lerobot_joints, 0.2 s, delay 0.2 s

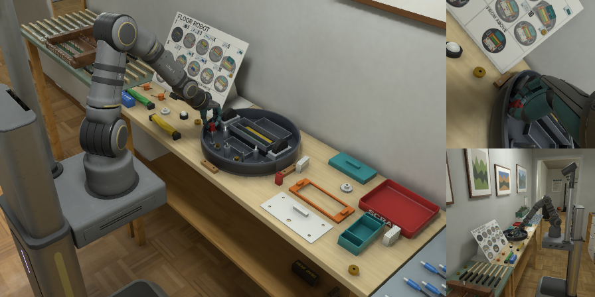R joints -35 19 -24 128 12 -3 -3, 480 79 60, 3 -3 -100, 100 7 3, 15, tips 13 25 104, 18 53 105, 3 52 105. Torso joints 558. Base. Camera -352 -958 922, 53 61 -59, 76 -65 1
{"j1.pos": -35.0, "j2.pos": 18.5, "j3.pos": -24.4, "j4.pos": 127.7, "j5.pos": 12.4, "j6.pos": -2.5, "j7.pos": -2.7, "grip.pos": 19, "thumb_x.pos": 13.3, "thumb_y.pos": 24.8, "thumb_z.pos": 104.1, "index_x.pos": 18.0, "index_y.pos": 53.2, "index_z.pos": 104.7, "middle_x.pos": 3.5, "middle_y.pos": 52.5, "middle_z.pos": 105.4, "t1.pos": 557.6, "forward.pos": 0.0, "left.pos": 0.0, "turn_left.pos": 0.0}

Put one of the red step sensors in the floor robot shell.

{"j1.pos": -32.9, "j2.pos": 19.9, "j3.pos": -22.2, "j4.pos": 127.9, "j5.pos": 12.1, "j6.pos": -4.2, "j7.pos": -2.2, "grip.pos": 1, "thumb_x.pos": 13.8, "thumb_y.pos": 35.3, "thumb_z.pos": 101.0, "index_x.pos": 17.6, "index_y.pos": 47.7, "index_z.pos": 103.2, "middle_x.pos": 3.7, "middle_y.pos": 47.6, "middle_z.pos": 103.5, "t1.pos": 557.6, "forward.pos": 0.0, "left.pos": 0.2, "turn_left.pos": 0.0}
